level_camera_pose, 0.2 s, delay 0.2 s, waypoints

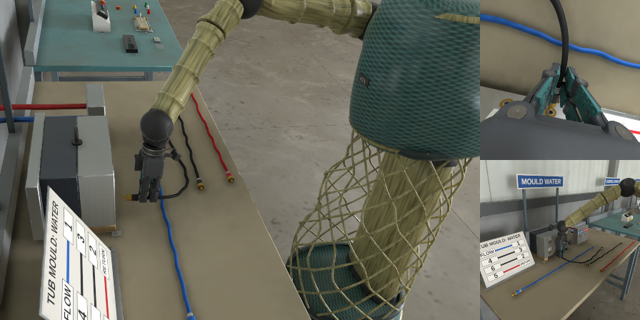R -163 851 1072, -8 100 -3, 28 0 -96, 12. Camera 925, 7 54 84, 99 -12 0
R459713518492600497528500404012

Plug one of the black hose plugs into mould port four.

R459713518492600498528500404000
